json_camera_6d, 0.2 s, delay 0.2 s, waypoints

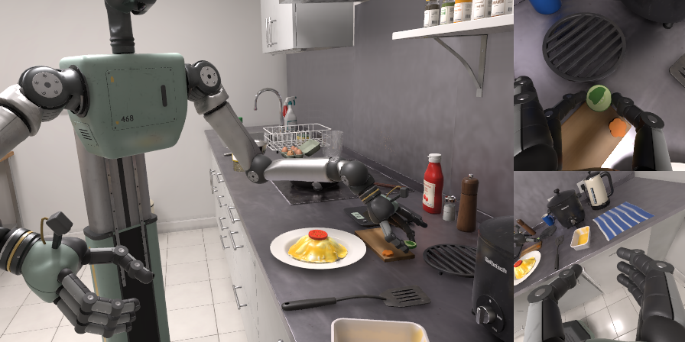R -174 172 577, 92 39 9, -12 49 -86, 53, tips 0 -36 145, 23 34 147, 0 35 147, -23 35 146. L 408 196 1117, 56 80 -20, -63 26 -74, 35, tips 0 26 145, 23 -97 134, 0 -26 147, -23 -96 135. Base. Camera 531, -5 -97 -25
{"right": {"position": [-0.174, 0.172, 0.577], "rotation": [0.378, -0.779, -0.499, -0.118, 0.494, -0.861], "gripper": 0.053, "thumb": [0.000, -0.036, 0.145], "index": [0.023, 0.034, 0.147], "middle": [0.000, 0.035, 0.147], "ring": [-0.023, 0.035, 0.146]}, "left": {"position": [0.408, 0.196, 1.117], "rotation": [0.536, -0.543, -0.646, -0.628, 0.256, -0.735], "gripper": 0.035, "thumb": [0.000, 0.026, 0.145], "index": [0.023, -0.097, 0.134], "middle": [0.000, -0.026, 0.147], "ring": [-0.023, -0.096, 0.135]}, "base": [0.000, 0.000, 0.000]}

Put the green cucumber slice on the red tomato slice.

{"right": {"position": [-0.174, 0.172, 0.577], "rotation": [0.378, -0.780, -0.499, -0.119, 0.494, -0.861], "gripper": 0.054, "thumb": [0.000, -0.035, 0.145], "index": [0.023, 0.034, 0.147], "middle": [0.000, 0.035, 0.147], "ring": [-0.023, 0.036, 0.146]}, "left": {"position": [0.356, 0.157, 1.117], "rotation": [0.535, -0.538, -0.651, -0.634, 0.253, -0.730], "gripper": 0.020, "thumb": [0.000, 0.023, 0.145], "index": [0.023, -0.099, 0.132], "middle": [0.000, -0.022, 0.147], "ring": [-0.023, -0.097, 0.134]}, "base": [0.000, 0.000, -0.001]}
